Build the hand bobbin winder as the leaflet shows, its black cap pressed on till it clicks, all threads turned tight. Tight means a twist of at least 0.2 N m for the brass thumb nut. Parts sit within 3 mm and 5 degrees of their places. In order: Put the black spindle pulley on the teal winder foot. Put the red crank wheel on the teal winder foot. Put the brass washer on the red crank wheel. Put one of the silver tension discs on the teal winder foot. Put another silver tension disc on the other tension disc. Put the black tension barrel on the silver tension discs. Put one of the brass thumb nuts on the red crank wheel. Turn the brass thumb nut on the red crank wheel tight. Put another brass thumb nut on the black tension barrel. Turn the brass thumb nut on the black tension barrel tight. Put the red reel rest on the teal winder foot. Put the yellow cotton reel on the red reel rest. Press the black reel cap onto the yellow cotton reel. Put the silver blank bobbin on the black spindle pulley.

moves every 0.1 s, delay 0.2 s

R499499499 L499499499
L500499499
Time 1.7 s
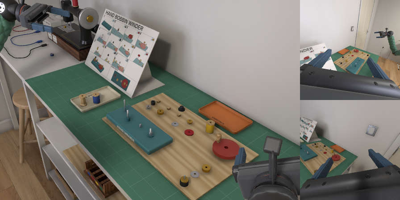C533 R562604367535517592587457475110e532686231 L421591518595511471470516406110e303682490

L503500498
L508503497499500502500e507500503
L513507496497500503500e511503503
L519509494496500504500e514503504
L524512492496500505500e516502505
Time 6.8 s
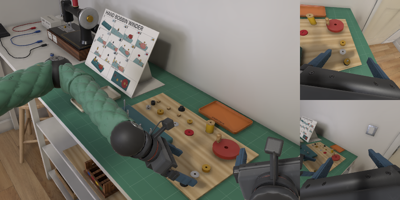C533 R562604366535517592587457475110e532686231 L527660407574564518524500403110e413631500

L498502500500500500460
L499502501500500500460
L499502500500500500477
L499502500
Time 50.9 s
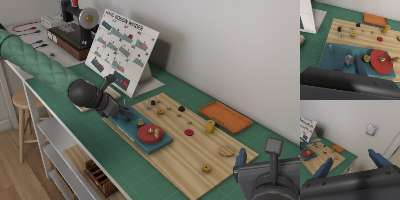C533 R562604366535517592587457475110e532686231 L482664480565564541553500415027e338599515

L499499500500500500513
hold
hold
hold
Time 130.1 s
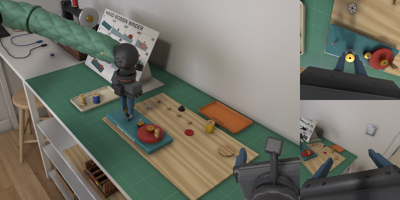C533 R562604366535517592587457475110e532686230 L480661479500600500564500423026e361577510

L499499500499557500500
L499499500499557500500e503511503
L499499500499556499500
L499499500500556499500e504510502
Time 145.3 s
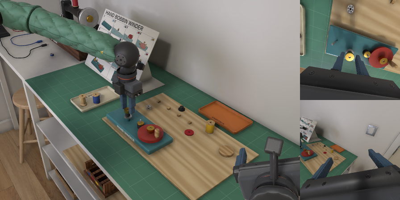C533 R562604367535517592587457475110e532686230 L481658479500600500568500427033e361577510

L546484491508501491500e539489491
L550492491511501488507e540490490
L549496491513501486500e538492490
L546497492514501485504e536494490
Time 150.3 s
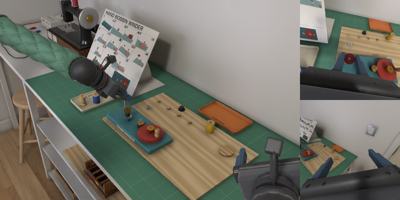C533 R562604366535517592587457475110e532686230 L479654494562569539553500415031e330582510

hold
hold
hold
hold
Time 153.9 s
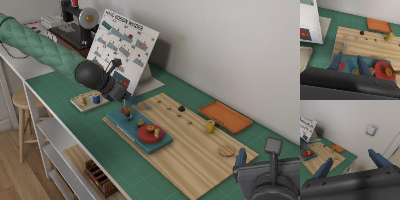C533 R562604366535517592587457475110e532686230 L487656491562568539553500415046e340582511

L552497484501502498500e560499496
L550498485501502498500e557501494
L550498484501502497500e555503492
L552498484501502497500e556504490
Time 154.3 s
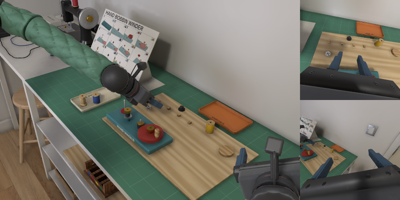C533 R562604367535517592587457475110e532686231 L509656485563567538552500414046e364579510

L551499484501502498500e554506489
L551498484501502498500e553507487
L549498485501501498500e551506485
L546499486501501498500e547508485
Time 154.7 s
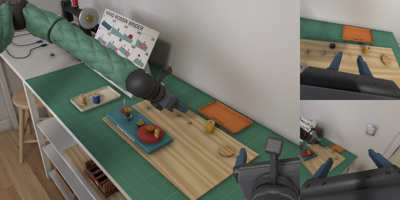C533 R562604366535517592587457475110e532686231 L532656478566565537549500413046e386579506

L538503488501501498500e542511486
L528509491e533513489
L516512496
L506512498
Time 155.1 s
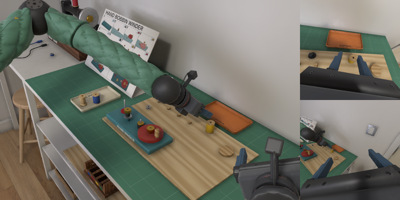C533 R562604366535517592587457475110e532686231 L552657471568563537548500412046e404581500

L500508499
hold
L499498500
hold
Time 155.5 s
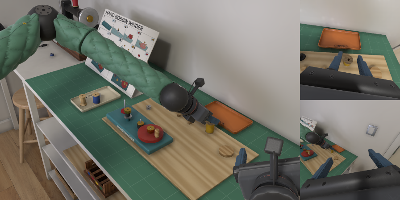C533 R562604366535517592587457475110e532686231 L556662470568563537548500412046e409585499

L499500500
L499510500
L499519500e508516500
L498522500e508517500
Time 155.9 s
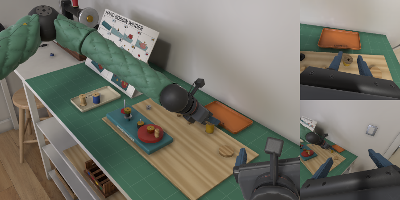C533 R562604366535517592587457475110e532686231 L556663470568563537548500412046e410585499

L499518500e509516499
L499510500e508510498
L498503500
hold
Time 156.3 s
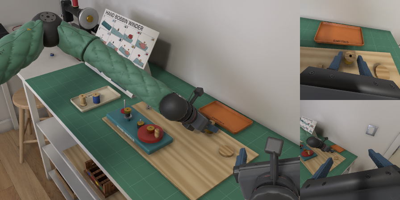C533 R562604366535517592587457475110e532686231 L557672470568563537548500412046e411591499

hold
L499499500500500500472
hold
hold
hold
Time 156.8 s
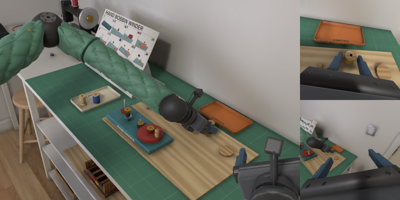C533 R562604366535517592587457475110e532686231 L556672470568563537548500412046e411591499

hold
hold
L492489502
L485479504
L476470507500499500500e481483505
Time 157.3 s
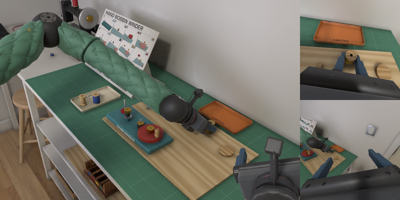C533 R562604366535517592587457475110e532686231 L556672470568563537548500412029e411591499

L470465509500498500500e475479506
L463464510500498500500e468480508
L459469512500497500500e464484509
L455473514500497500500e461487509
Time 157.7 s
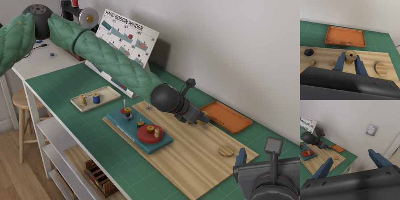C533 R562604366535517592587457475110e532686231 L548661473568563538549500413029e402584502

L454480513500497500500e460491509
L450486515500497500500e456495510
L449492515500497500500e456499509
L449496515500497500500e456502508
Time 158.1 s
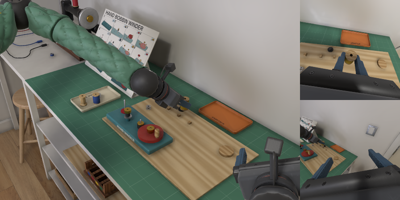C533 R562604366535517592587457475110e532686231 L530651478567562541552500415029e384577506

L449498515500497501500e455505507
L448499515500497501500e453507506
L449502515500497500500e453509505
L452502514e454509503
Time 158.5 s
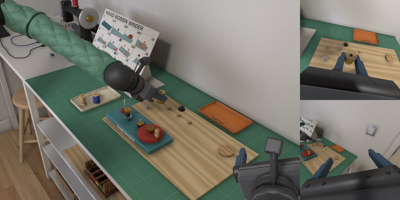C533 R562604366535517592587457475110e532686231 L509648485565562543556500417029e363577510

L454502514500498500500e455510501
L460503512e463511499
L468503509500498500500e471510499
L477501506e479507499
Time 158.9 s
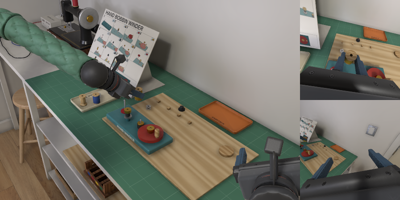C533 R562604366535517592587457475110e532686230 L489650491564562546558500419029e341580511

L483501505
L490500503
hold
hold
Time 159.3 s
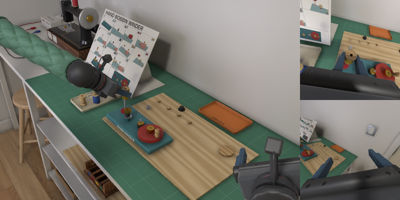C533 R562604366535517592587457475110e532686230 L478651494563562547560500420029e329584511

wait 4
L499500500
L499502500
L498503500
L498503500
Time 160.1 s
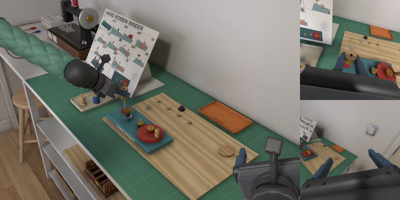C533 R562604366535517592587457475110e532686231 L477651494563562547560500420029e328584511

L499503500
L499503500
L499503500
L499504499
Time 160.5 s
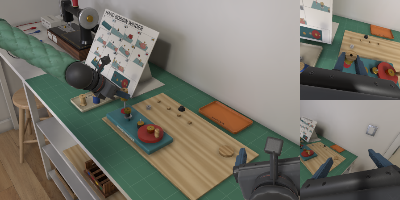C533 R562604366535517592587457475110e532686231 L477653494563562547560500420029e329585511

hold
hold
L498499500
hold
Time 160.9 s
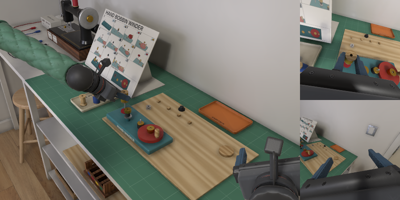C533 R562604366535517592587457475110e532686231 L477655494563562547560500420029e329586511

hold
L499507500e508501501
L499515500
L499519500
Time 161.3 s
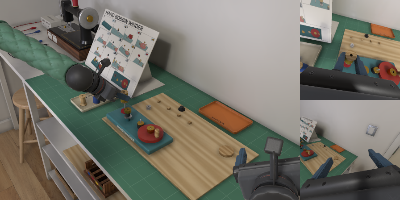C533 R562604366535517592587457475110e532686231 L477655494563562547560500420029e329586511

L499518500
L499514500
L498509500499500500513
L498504499
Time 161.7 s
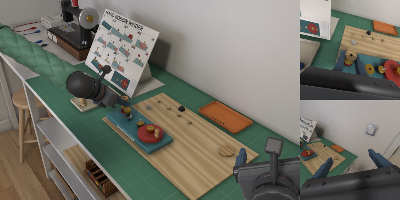C533 R562604366535517592587457475110e532686231 L477663494563562547560500420029e331590512

L499501499
hold
hold
hold
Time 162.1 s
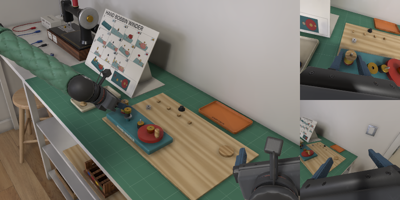C533 R562604366535517592587457475110e532686230 L477665494563563546560499420042e331592513

L501487502e503490499
L505476504e504485498
L516471511e513483498
L527475520500499500496e525485499
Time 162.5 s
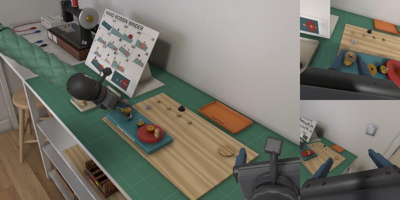C533 R562604367535517592587457475110e532686230 L478662495563563546560499420042e331590512

L538483526e535489501
L544493525500499500494e543493502
L548498520e551495501
L550499512500499500496e554498500
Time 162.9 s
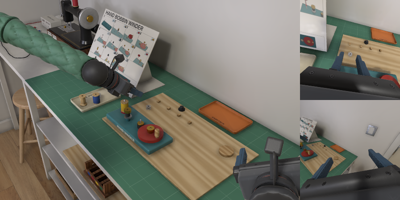C533 R562604366535517592587457475110e532686230 L491654503562563547560500420035e339584512

L550501505501498500500e558500498
L551505499e561503496
L547514496e556509496
L541521496500499499500e551515496
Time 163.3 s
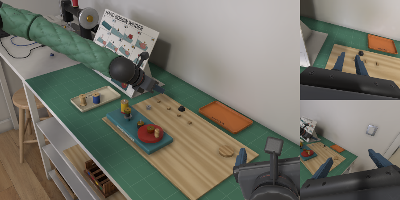C533 R562604366535517592587457475110e532686230 L513655508561563548562500422031e360581511

L532523496e543517496
L524521496
L516517497
L510511498
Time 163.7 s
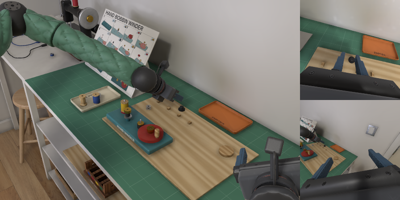C533 R562604367535517592587457475110e532686231 L530664506560563549563500422031e379585509

L504506499500500500500
hold
hold
hold
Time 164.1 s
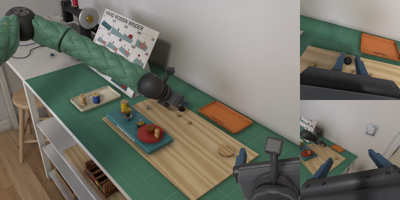C533 R562604366535517592587457475110e532686230 L534669505560563549563500422031e386589509

L499504500
L499510500e509508499
L499512500
L499509500
L499505499
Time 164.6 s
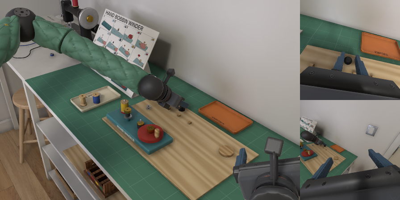C533 R562604366535517592587457475110e532686230 L534671505560563549563500422031e386590509

hold
hold
L499498500500500500476
hold
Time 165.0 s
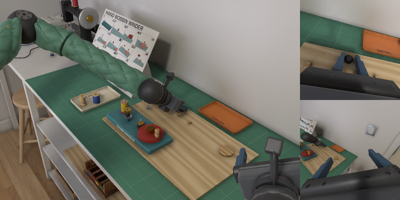C533 R562604366535517592587457475110e532686230 L534674505560563549563500422031e387592509

hold
hold
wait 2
L498499500500500500510
L498499500500500500505
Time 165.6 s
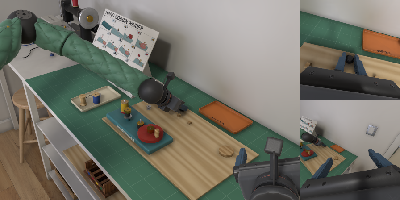C533 R562604366535517592587457475110e532686231 L534674505560563549563500422025e387592509

hold
L499498500
hold
hold
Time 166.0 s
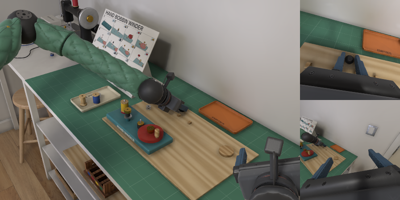C533 R562604366535517592587457475110e532686231 L534674505560563549563500422030e387592509

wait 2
L499490500
L499482500e502492498
L499479500e503490497
L498484499e502493498
L499490500
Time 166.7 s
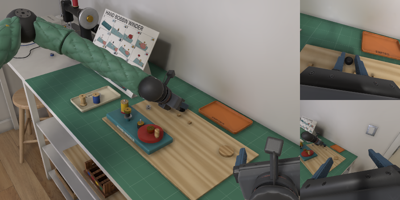C533 R562604366535517592587457475110e532686231 L534670505560563549563500422030e386590509

hold
hold
hold
L498506500
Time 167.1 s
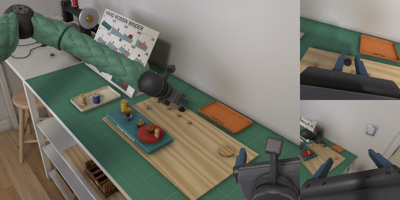C533 R562604366535517592587457475110e532686231 L534666505560563549563500422030e386587508

L498514499501500499500
L498517500
L499513500e508511500
L499507500e508506499
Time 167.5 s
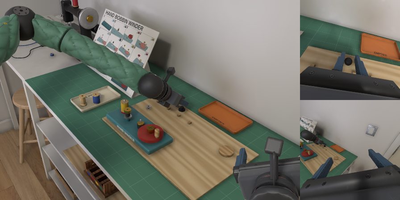C533 R562604366535517592587457475110e532686230 L534670505560563549563500422030e386590509

L499502499
hold
hold
L499498501500500500477
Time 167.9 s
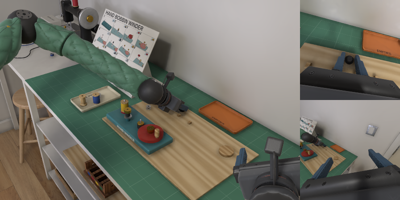C533 R562604366535517592587457475110e532686230 L534674505561562549563500422030e387592509

hold
hold
hold
hold
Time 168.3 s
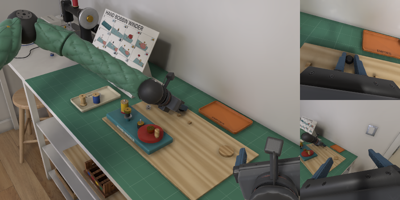C533 R562604366535517592587457475110e532686230 L534674505561563549563500422025e387592509

hold
L499499499500500500510
L499499499500500500505
hold
L498498500
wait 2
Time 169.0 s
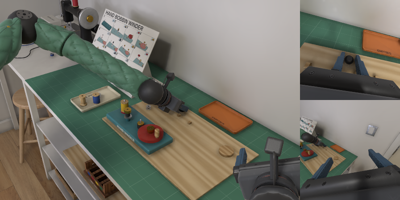C533 R562604366535517592587457475110e532686230 L534674505560563549563501422030e387592509

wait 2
L499490500
L499482500
L499479500e501491498
L499484500e502493498
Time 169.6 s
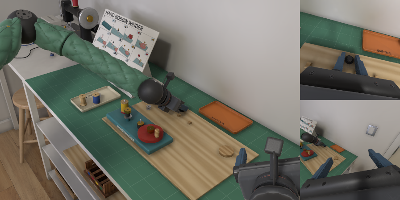C533 R562604366535517592587457475110e532686230 L534673505560563549563501422030e387591509

L499490500e504497498
Le505501499
hold
hold
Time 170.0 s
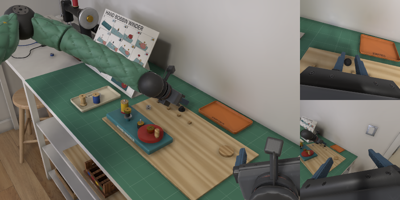C533 R562604366535517592587457475110e532686231 L534666505561563549563501422030e386588508

L498507500
L498514500
L499517500
L499514500499499499500e507511500
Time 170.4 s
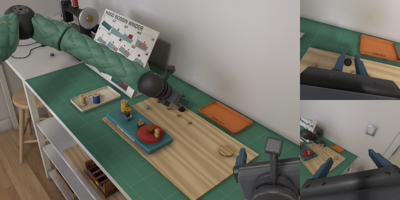C533 R562604366535517592587457475110e532686231 L534668505560563549563501422030e386588509

L499508500
L499501500500500500500
hold
hold
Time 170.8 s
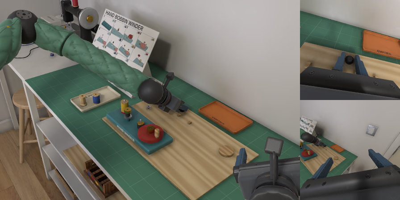C533 R562604366535517592587457475110e532686230 L534674505560563549564499423030e387592509

L499498500500500500477
hold
hold
hold
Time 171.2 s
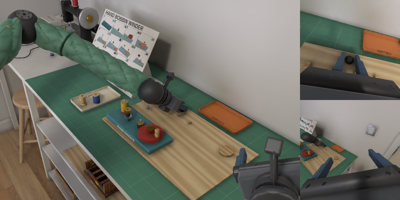C533 R562604366535517592587457475110e532686230 L534674505560563549563500423025e387592509

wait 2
L498499500500500500510
L498499500500500500508
L498498499
L499497499500500499490
L499497500500500499474
hold
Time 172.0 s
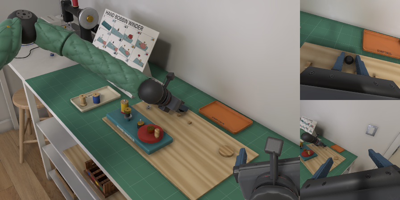C533 R562604366535517592587457475110e532686230 L534674505560563549563500423033e387592509

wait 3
L499498500500500500510
L499498500500500500508
hold
hold
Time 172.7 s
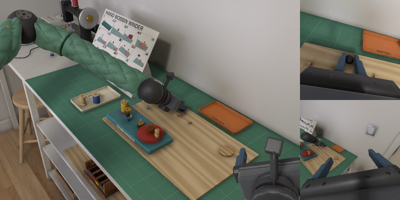C533 R562604366535517592587457475110e532686230 L534673505560563549563500423025e387592509

hold
hold
L498499499500500500474
hold
hold
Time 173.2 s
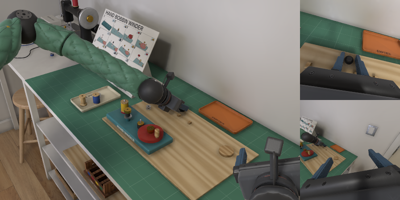C533 R562604366535517592587457475110e532686230 L534673505560563549563500423023e387592509

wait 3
L494488499
L488478498e492489500
L479467497e484481500
L472463495500499500500e478481501
